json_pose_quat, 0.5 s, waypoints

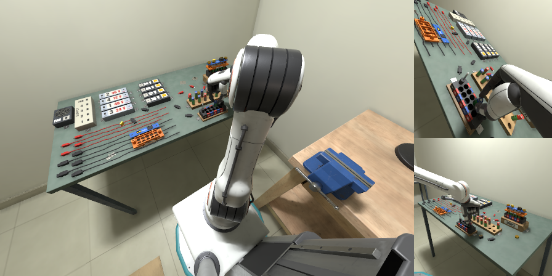R 523 -274 80, 3 1 -100, 89 45 3, 6, tips 21 46 177, 22 83 179, 10 64 89, -15 61 79, -31 59 72. Base. Camera 3 115 589, 50 -32 -80, -54 -84 0
{"arm": {"position": [0.523, -0.274, 0.080], "rotation": [0.011, 0.522, 0.853, 0.014], "gripper": 0.006, "thumb": [0.021, 0.046, 0.177], "index": [0.022, 0.083, 0.179], "middle": [0.010, 0.064, 0.089], "ring": [-0.015, 0.061, 0.079], "little": [-0.031, 0.059, 0.072]}, "base": [0.000, 0.000, 0.000]}

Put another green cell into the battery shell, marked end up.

{"arm": {"position": [0.524, -0.275, 0.126], "gripper": 0.020, "thumb": [0.021, 0.036, 0.177], "index": [0.022, 0.095, 0.178], "middle": [0.009, 0.063, 0.095], "ring": [-0.015, 0.059, 0.084], "little": [-0.031, 0.057, 0.077]}}
